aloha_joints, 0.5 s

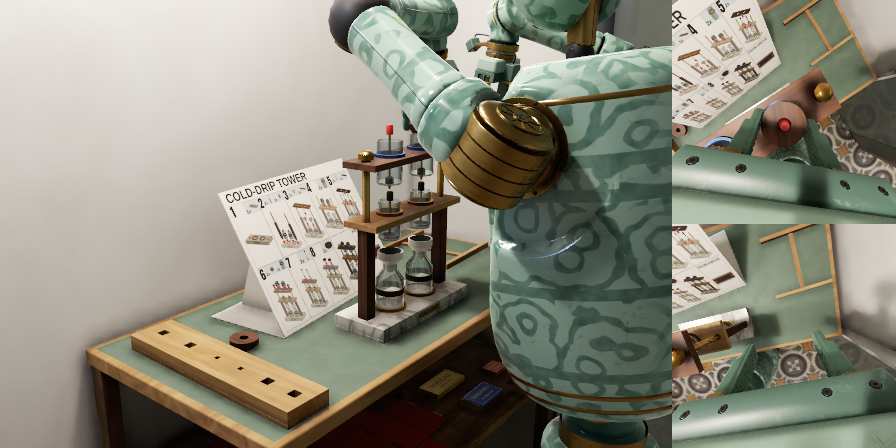R joints 130 76 -96 105 145 -129 77, 443 -424 378, 18 0 -98, -1 -100 0, 71. L joints 130 -9 -96 76 134 -84 64, 452 -173 383, 25 -26 -93, -71 -70 1, 52. Torso joints 300. Base. Camera -297 960 564, 63 -73 -27, -76 -65 -2
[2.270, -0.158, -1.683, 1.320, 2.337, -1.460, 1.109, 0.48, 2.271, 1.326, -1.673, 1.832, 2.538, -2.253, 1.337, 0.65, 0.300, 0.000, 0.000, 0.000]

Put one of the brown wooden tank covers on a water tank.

[2.253, -0.157, -1.693, 1.334, 2.312, -1.441, 1.112, 0.39, 2.270, 1.325, -1.673, 1.831, 2.537, -2.252, 1.336, 0.65, 0.300, 0.000, 0.000, 0.000]
